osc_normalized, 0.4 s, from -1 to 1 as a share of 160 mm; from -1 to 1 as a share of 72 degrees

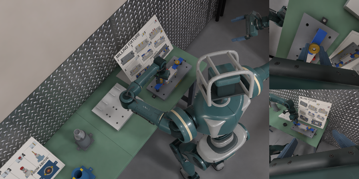R 317 -352 401, 61 60 -52, 77 -60 21, 110. L 441 68 96, 0 0 -100, 83 55 0, 31. Base. Camera -376 571 1721, 46 -18 -87, -53 -84 -11

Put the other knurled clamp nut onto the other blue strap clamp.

[0.000, 0.000, 0.000, 0.000, 0.000, 0.000, -1.00, 0.000, 0.000, 0.000, 0.000, 0.000, -0.002, 0.16, 0.000, 0.000, 0.000]
